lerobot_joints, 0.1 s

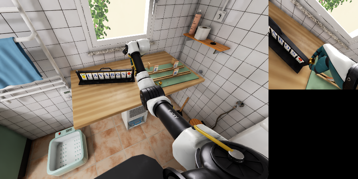R joints 61 12 57 8 -79 -1, 698 -351 124, 0 0 -100, 99 -11 0, 10, tips 12 29 124, 16 63 125, 6 45 63, -10 42 56, -22 41 51. Torso joints 328. Base. Camera 90 -41 570, 62 -33 -72, -45 -89 2
{"j1.pos": 61.4, "j2.pos": 12.2, "j3.pos": 57.1, "j4.pos": 7.9, "j5.pos": -78.8, "j6.pos": -1.0, "grip.pos": 11, "thumb_x.pos": 12.4, "thumb_y.pos": 28.8, "thumb_z.pos": 124.1, "index_x.pos": 16.0, "index_y.pos": 62.8, "index_z.pos": 125.2, "middle_x.pos": 6.2, "middle_y.pos": 45.2, "middle_z.pos": 62.8, "ring_x.pos": -9.9, "ring_y.pos": 42.1, "ring_z.pos": 56.1, "little_x.pos": -21.7, "little_y.pos": 41.5, "little_z.pos": 51.0, "t1.pos": 328.1, "forward.pos": 0.0, "left.pos": 0.0, "turn_left.pos": 0.0}

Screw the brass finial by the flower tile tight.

{"j1.pos": 61.3, "j2.pos": 11.2, "j3.pos": 56.8, "j4.pos": 4.0, "j5.pos": -78.6, "j6.pos": 3.5, "grip.pos": 0, "thumb_x.pos": 20.2, "thumb_y.pos": 59.5, "thumb_z.pos": 111.6, "index_x.pos": 20.4, "index_y.pos": 34.8, "index_z.pos": 112.2, "middle_x.pos": 6.1, "middle_y.pos": 45.0, "middle_z.pos": 63.2, "ring_x.pos": -10.0, "ring_y.pos": 42.6, "ring_z.pos": 55.7, "little_x.pos": -21.0, "little_y.pos": 40.6, "little_z.pos": 51.4, "t1.pos": 328.1, "forward.pos": 0.0, "left.pos": 0.0, "turn_left.pos": 0.0}
